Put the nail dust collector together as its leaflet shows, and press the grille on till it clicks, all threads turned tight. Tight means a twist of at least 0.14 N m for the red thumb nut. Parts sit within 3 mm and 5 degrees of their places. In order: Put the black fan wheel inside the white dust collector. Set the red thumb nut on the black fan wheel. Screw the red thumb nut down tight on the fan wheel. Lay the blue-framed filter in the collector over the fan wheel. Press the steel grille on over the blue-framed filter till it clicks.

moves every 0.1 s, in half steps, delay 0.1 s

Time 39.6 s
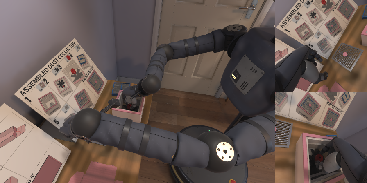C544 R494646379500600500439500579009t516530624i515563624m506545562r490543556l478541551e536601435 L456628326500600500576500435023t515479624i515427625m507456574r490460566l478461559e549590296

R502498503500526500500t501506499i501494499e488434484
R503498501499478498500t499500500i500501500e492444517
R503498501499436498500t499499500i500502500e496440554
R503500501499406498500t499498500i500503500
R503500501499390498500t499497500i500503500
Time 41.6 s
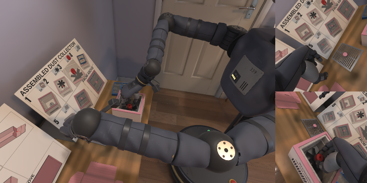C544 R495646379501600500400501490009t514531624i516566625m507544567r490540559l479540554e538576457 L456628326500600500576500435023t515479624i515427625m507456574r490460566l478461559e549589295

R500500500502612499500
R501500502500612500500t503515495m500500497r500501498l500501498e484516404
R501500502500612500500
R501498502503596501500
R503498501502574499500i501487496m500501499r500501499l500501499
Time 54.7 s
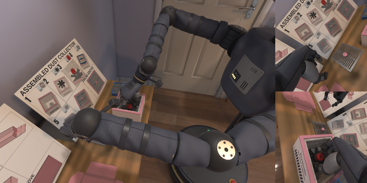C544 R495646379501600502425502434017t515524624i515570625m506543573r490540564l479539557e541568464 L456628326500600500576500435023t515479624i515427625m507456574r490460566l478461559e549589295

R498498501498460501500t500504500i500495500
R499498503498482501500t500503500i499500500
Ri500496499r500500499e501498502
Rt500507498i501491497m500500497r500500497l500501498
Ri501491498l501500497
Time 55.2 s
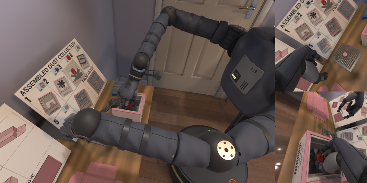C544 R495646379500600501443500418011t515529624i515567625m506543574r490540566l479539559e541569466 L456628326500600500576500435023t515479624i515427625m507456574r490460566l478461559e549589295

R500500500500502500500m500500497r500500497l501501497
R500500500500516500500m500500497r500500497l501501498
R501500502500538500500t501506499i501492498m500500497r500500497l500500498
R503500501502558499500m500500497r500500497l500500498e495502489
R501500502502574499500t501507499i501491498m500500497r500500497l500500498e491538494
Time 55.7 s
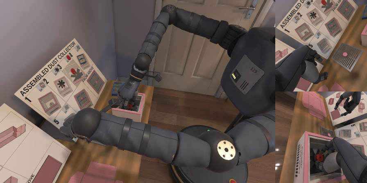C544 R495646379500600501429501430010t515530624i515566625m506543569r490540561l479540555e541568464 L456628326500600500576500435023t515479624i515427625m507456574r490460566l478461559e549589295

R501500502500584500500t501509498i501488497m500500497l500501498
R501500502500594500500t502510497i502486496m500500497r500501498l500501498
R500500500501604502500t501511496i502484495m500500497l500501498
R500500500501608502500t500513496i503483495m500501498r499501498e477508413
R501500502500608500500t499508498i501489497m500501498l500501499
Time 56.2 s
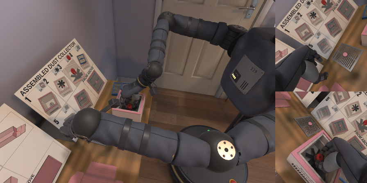C544 R495646379501600500400501507009t517530624i515565625m507544564r491541558l479541552e536574450 L456628326500600500576500435023t515479624i515427625m507456574r490460566l478461559e549589295

R501500502500608500500t499507498i501491498m500501499r500501499
R501500502502602499500t499505499i500494499r500502499e492510411
R504500502502584499500
R504500502502554499500t499504499i500495499
R504500502502506499500t500501500i500498500r500499500
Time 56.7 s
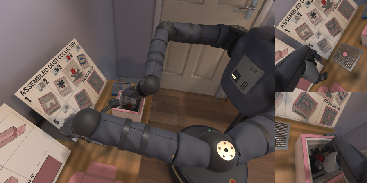C544 R495646379500600500442501582010t516530624i515565625m507545563r490543556l478542551e534578431 L456628326500600500576500435023t515479624i515427625m507456574r490460566l478461559e549589295

R501500502500460500500t500499500i500501500e501484528
R501500502500424500500t500498500i500502500
R501500502500400500500t500496500i500504500
R500500500500392500500e512478593
R500498500497392499500t500497500m500499502r500499502l500499501
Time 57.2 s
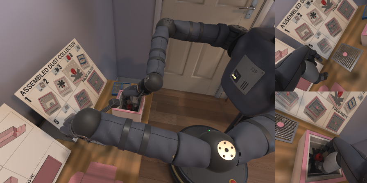C544 R495646379501600501408501539015t516526624i515569626m507545563r490542556l478542551e535573447 L456628326500600500576500435023t515479624i515427625m507456574r490460566l478461559e549589295

R502498499497392499500t499498500m500499506r500498503l500500503e522488590
R503498501498394501500t499504501i500494500m500499511r500499509l501497508
R500498500498406501500r500500508e521494562
R500500500498416501500t499505500i500498500e516484537
R502500499500424500500t500502499i501494499
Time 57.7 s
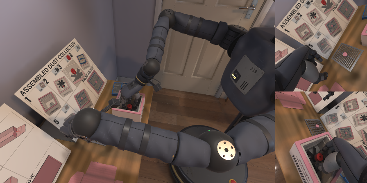C544 R495646379501600501414501449012t515528625i514568626m507543573r490540565l479539559e540570464 L456628326500600500576500435023t515479624i515427625m507456574r490460566l478461559e549589295

R500496500500436500500t500501499i501495499
R498498501497460499500i501494499e503496505
R500500500497504499500
R503500501500544500500t500502499i501493498e498496492
R503498501500568500500t501509498i502488497m500500498r500500498l500501498e494520494
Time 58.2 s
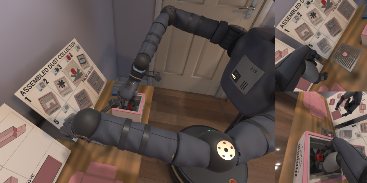C544 R495646379501600501432501427010t515529624i515566626m507543574r490540566l479539559e541568465 L456628326500600500576500435023t515479624i515427625m507456574r490460566l478461559e549589295

R500500500500582500500t501515496i502482494m500500497r500500497l501500497
R499500503501594502500i503481494m500500497l501500497
R499498503501604502500m500500497r500500497l501500497e478504429
R499498503501608502500m500500497r500500497
R499500503501608502500t501512497i501483495m500500497l500500498
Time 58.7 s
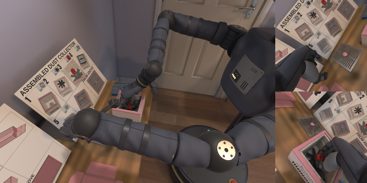C544 R495646378501600500400501491008t515532624i517565626m507543571r490540562l479539556e538572456 L456628326500600500576500435023t515479624i515427625m507456574r490460566l478461559e549589295

R501500502502608499500t501507498i500489497m500500497r500500497l500500498e485514406
R502500503502608499500t500506498i500491497m500500497l500500498
R504498502503590501500t499507498m500500497r500501497l500501498
R504500502502564499500t499507498i500492498
R504498502500520500500t499503499i500496499m500500501r499500500l500500501
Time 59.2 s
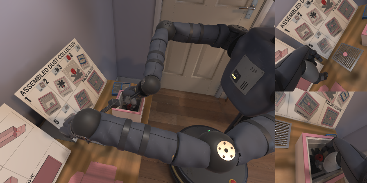C544 R494646378500600500440500580009t517530624i516565625m507544565r491541558l479540552e534578431 L455628326500600500576500435023t515479624i515427625m507456574r490460566l478461559e549589295

R504498502500474500500t500499500i500501500r500499502
R502500503500434500500t500498500i501502500e501476548
R501500502500406500500t500497500i501503500
R500498500500394500500t500496500i500504500
R500500500500392500500t499495500i499504500m500500503r500500502l500500502e516482591
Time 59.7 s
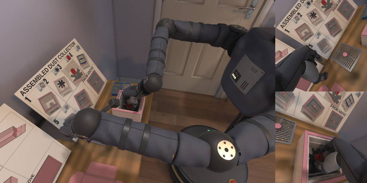C544 R495646379501600500415500553013t517528624i516568626m507544567r491540559l479539554e535574440 L456628326500600500576500435023t515479624i515427625m507456574r490460566l478461559e549589295

R500498500500392500500i499502500m500500505r500501503l501499502
R502498499499392498500t499498500m500500506r500500504l501499503e523492584
R500498500497402499500r499501503l500500502
R501500502498414501500r499500502l500500502e518484545
R500500500498422501500t499503501i500495500m499500502r500500503l500501503
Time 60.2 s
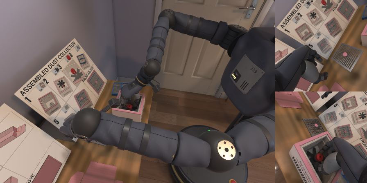C544 R495647379501600501412501453019t516523624i515571626m507543573r490540564l479539557e540570463 L456628326500600500576500435023t515479624i515427625m507456574r490460566l478461559e549589295

R497496499497432499500t499504501r500500502
R498498501497446499500i500494500e505502511
R498500501498468501500t500502499i500498499
Rt500505498i500493498m500500499r500500499l500500499
Rt501511497i502488497m500500497r500500497l500500497
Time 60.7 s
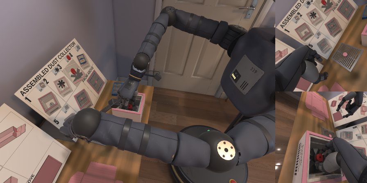C544 R495646379500600500443500418013t515527624i515567626m506543574r490540566l479539560e541570466 L456628326500600500576500435023t515479624i515427625m507456574r490460566l478461559e549589295

Rt501515496i502483495
R503498501500504500500m500500497r500500497l501500497
R503498501500522500500t501512497i502486496m500500497r500500497l501501498
R503500501502542499500t501509498i502487497m500500497l501501498
R503500501502562499500t501511497i502486496m500500497r500500497l500500498e494500487
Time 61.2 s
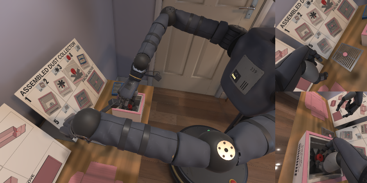C544 R495646379500600500434501425009t514531624i515566625m506543570r490540561l479540555e541568465 L456628326500600500576500435023t515479624i515427625m507456574r490460566l478461559e549589295

R501500502500578500500t503512496i502483495m500500497l500500498
R501500502501590502500t503513496m500500497r500501497l500500498
R501500502501598502500m500500497l500501498e481502442
R501500502501604502500m500500497r500501498l500501498
R501500502502606499500m500501498r500501498e480504414
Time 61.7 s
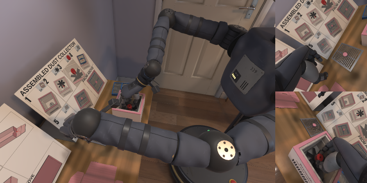C544 R495646378501600500400501492008t515531623i515566625m506543565r490541558l479541552e537571453 L456628326500600500576500435023t515479624i515427625m507456574r490460566l478461559e549589295

R501500502502606499500m500501498l500501499
R501500502503604501500
R501498502503592501500m500501499r499501499e495518426
R504498502502572499500
Rt500507498i501492498r500501500
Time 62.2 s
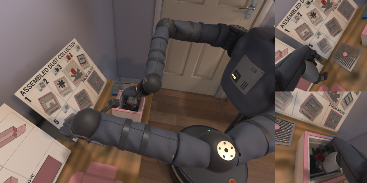C544 R494646378501600500429501570009t516530624i515565625m506545563r490542556l478542551e534574435 L456628326500600500576500435023t515479624i515427625m507456574r490460566l478461559e549589295

R503500501500488500500t499500500i500501500m500499500r501499500
R501500502500446500500t500499500i500502500
R501498502500414500500t499497500i500502500e505476570
R501500502498398501500t499497500i500503500
R500500500498394501500t499497500i500503500e515478589
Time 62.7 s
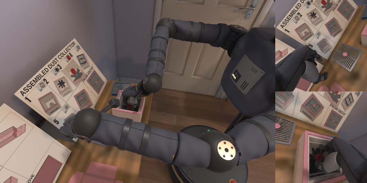C544 R495646379501600500412500547013t516528624i515568625m506544562r491541556l478542551e535572444 L456628326500600500576500435023t515479624i515427625m507456574r490460566l478461559e549589295

R500498500500394500500t500497500i500502500m500500503r500500502l500499501
R500496500500392500500t500497500i500501500m500499506r499499503l500498504e523492587
R501498502498400501500t499504501i500495500m500500511r499499510l501497509
R501498502498412501500t499504501m500500509l501498507e519490550
R502500499499420498500t500504500i500494500e514478527
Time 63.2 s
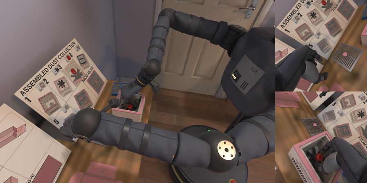C544 R495647379501600501410501456014t515526624i515569626m506543571r490540563l479539557e540569463 L456628326500600500576500435023t515479624i515427625m507456574r490460566l478461559e549589295

R499498498497430499500i501496499r500500501
R499498498498442501500t501507498i502491498m500500499r500500498l500501499
R501498502498478501500t501512496i502485495m500500497r500500497l501500497e502496503
R501498502500522500500i502487496r500500497l501500497
R503500501502554499500t500508498i501490498m500500497r500500497l501501497e497504495
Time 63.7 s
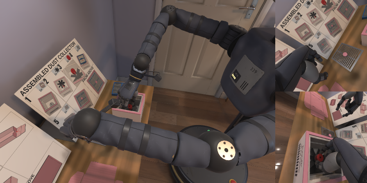C544 R495647379501600500436501423009t516531624i515566625m506544572r490540564l479539557e541566464 L456628326500600500576500435023t515479624i515427625m507456574r490460566l478461559e549589295

R501498502501574502500t500509498i501488497m500500497r500500497l501500498
R499498503499586503500t501510497i501486496m500500497r500500497l500500498
R499500503501596502500t501511497i502483495m500500497r500500497l500500498
R499500503500602500500t501513496i503482494m500500497l500500498e479508431
R499500503501606502500m500500497r500501497l500501498
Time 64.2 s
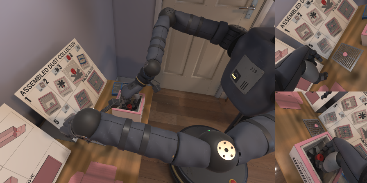C544 R495647378501600500401501486008t516532624i515566625m507544567r490540559l479540554e537570454 L456628326500600500576500435023t515479624i515427625m507456574r490460566l478461559e549589295

R500500504503608501500m500500497l500501498e482510410
R500498504502606499500t499512497i501485496m500500497
R502498503502598499500t499514496i501484495m500501498r500501499l500501499
R504498502503580501500l500501499e496518432
R505500504503550501500t500510497i502489497
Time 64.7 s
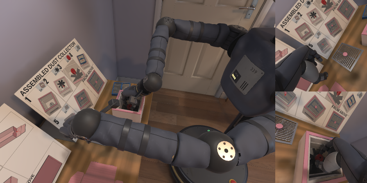C544 R494647378501600499430501572009t517531624i515565625m507544563r490541557l478541551e534575433 L456628326500600500576500435023t515479624i515427625m507456574r490460566l478461559e549589295

R505500504502502499500t500502499i501498499m500500501l500499500
R504498502502458499500t500499500i501501500m500499501r500499500
R502498503500424500500t499497500i500502500
R501500502500404500500t498496500i500503500e509474579
R501500502500394500500i500503500
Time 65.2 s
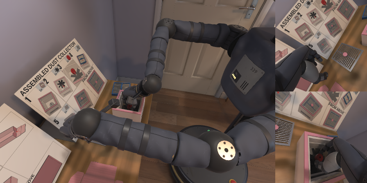C544 R495647379501600500420501560012t518529624i516567625m507544564r490541557l478540551e535573438 L456628326500600500576500435023t515479624i515427625m507456574r490460566l478461559e549589295

R502498499500394500500t499496500m500500503r500499502l501500502e518484590
R500498500498394501500i499501500m500500506r500501505l501499505
R500498500498398501500i499501500m500500506r500500505e523494575
R501500502498408501500t499498500m500500506
R500498500500418500500m500500504r500500502l500500502e515480533
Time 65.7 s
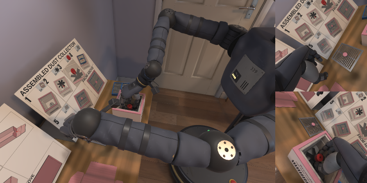C544 R495647379501600501408501460018t516524624i515570625m507543570r491541561l479539556e540570462 L456628326500600500576500435023t515479624i515427625m507456574r490460566l478461559e549589295

R500500500500428500500t499504500i500496500m500500504r499500504l500500504
R499496498498438501500
R498498501497456499500i500495500r500500503e502504508 L500500500
R498498501498478501500t500503500i500496500
R500500500t500500501i500499500
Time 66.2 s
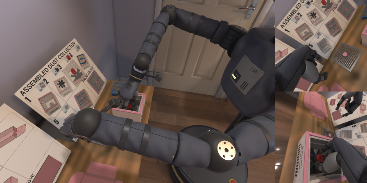C544 R495646379500600501442501418012t515527624i515566625m507543574r490540566l478539560e541568465 L456628326500600500576500435023t515479624i515427625m507456574r490460566l478461559e549589295

Rt501506499i501493498m500500499r500500499l501500499
Rt501512497i502487496m500500497r500500497l501500497
R501500502500510500500t501516495i502484495
R501500502500530500500m500500497r500500497l501500497
R504500502502550499500t501515495i502484495m500500497r500500497l500500497e496498490
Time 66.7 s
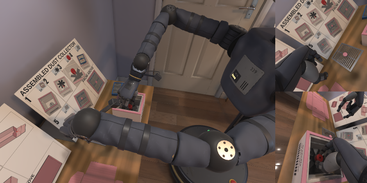C544 R495647379500600500438500421008t515530624i515564625m507543572r490540563l479539557e541566464 L456628326500600500576500435023t515479624i515427625m507456574r490460566l478461559e549589295

R503500501502568499500m500500497e492534495
R501500502500582500500t502513496m500500497r500500497l500500498
R501500502500592500500m500500497r500500497l500501498
R501500502500600500500
R501500502500604500500m500500497r500501498l500501498
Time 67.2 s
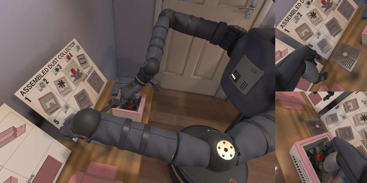C544 R495647379501600500404501471008t516531624i515565625m507543568r491540559l479540554e539572460 L456628326500600500576500435023t515479624i515427625m507456574r490460566l478461559e549589295

R501500502502604499500
R504500502502604499500t500514496m500500497r499501498l500501498e483516407
R504500502502602499500
R504500502502584499500e495508426
R504500502502560499500t499512497i502487496m500501499r500501499
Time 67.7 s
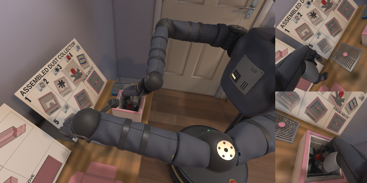C544 R495647379501600499427501568008t516530624i515564625m507544563r490541556l478541551e534577435 L455628326500600500576500435023t515479624i515427625m507456574r490460566l478461559e549589295

R504500502502516499500t500504499i501495499m500501500r500501500
R504500502500470500500t500499500i500501500m500500501r500500501
R504500502500432500500t500498500i500502500e504474552
R503500501500408500500t499497500i500503500
R500500500499396498500t499496500i500504500
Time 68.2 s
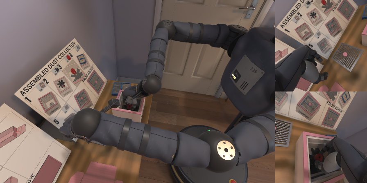C544 R495647379500600500417500556012t517528624i515566625m507544564r490541557l478541551e535573442 L456628326500600500576500435023t515479624i515427625m507456574r490460566l478461559e549589295

R500500500499394498500e517486588
R500498500500396500500l500500501
R502498499498398501500t499503500i500498500m499500510r500499509l501498509e523490575
R500498500497406499500t499504500i500496500
R501500502497416499500t499504500e517484539
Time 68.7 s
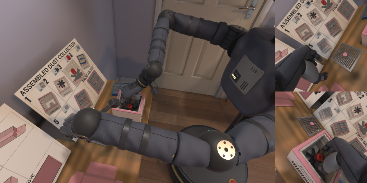C544 R495647379501600501404501472016t516525624i515569625m507543566r490541559l478541553e539571459 L456628326500600500576500435023t515479624i515427625m507456574r490460566l478461559e549589295

R500500500498424501500t499500500i500499500
R500498500498436501500t500504499i501494499m500500499r500500499l500500499
R500496500498458501500t501510497i502488497m500500497r500500497l500500497
R498498501500500500500t501515496i502484495m500500497e500490496
R500500500501538497500t501512496m500500497r500500497l501500497e498494492
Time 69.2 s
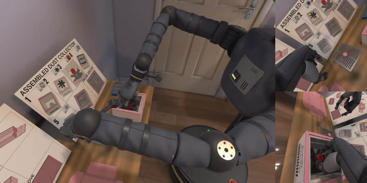C544 R495647379500600501438500421009t516531623i516566625m506544572r490540564l479539558e541568465 L456628326500600500576500435023t515479624i515427625m507456574r490460566l478461559e549589295

R502498499500564500500t501513497i502485496m500500497r500500497e494512490
R500498500500578500500t502509498i501489497m500500497l501501498
R499498503500590500500t503510498i502487497m500500497r500500497l500500498
R500500500501598502500t502507498i501490497m500500497l500500498
R500500500501604502500t500504499i500493498m500500497r500501497l500500498e477508420
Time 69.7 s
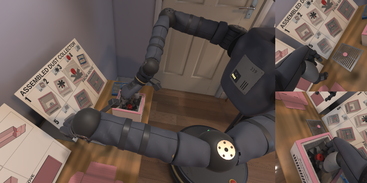C544 R495647379501600500403501477008t516532624i516566625m506544567r490540560l479540554e538572457 L456628326500600500576500435023t515479624i515427625m507456574r490460566l478461559e549589295

R501500502500604500500m500500497l500501498
R501500502500604500500t501505499m500501498r500501498e484510413
R501500502502604499500i501494499r500501499l500501499
R501500502503588501500l500501499
R503500501503566501500t501505499i501495499
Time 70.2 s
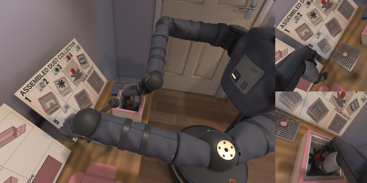C544 R495647379501600499425501566009t515530624i516566625m506544563r490542557l478541552e534576435 L456628326500600500576500435023t515479624i515427625m507456574r490460566l478461559e549589295

R502500503502524499500t500502499i500498499
R501500502500478500500t500499500i499500500l500499501e500488512
R501500502500438500500t499498500i499502500
R501498502500412500500t499497500i500503500
R501500502500400500500t499497500i500503500e511478583
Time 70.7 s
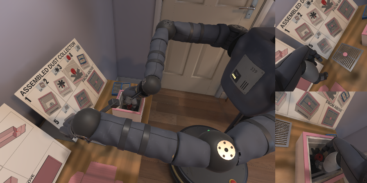C544 R495647379501600500419500558012t516528624i515567625m506545563r490542557l478541552e535574441 L456628326500600500576500435023t515479624i515427625m507456574r490460566l478461559e549588295

R500500500498396501500t500498500r500499500
R500498500497396499500t500497500m500499502r500499502l501500501e521486588
R500498500500396500500t500497500m500499506r500500503
R500498500500404500500m500500506r500499504l501499505
R501500502499414498500i500501500m500500506r500500502e518486545
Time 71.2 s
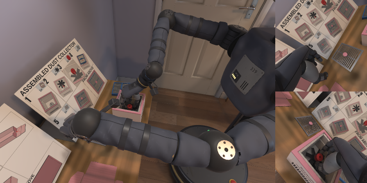C544 R495647379501600502406501467017t515524624i515570625m506543567r490541559l479540553e539571462 L456628326500600500576500435023t515479624i515427625m507456574r490460566l478461559e549589295

R500500500497422499500t500503500i500497500m500500506r500499506l500499505e513478525
R497496499498434501500t500504500i500496500
R497498499498448501500i500496500l500500502
R498498501498470501500t500503500i500501500
Rt500499500i500499500
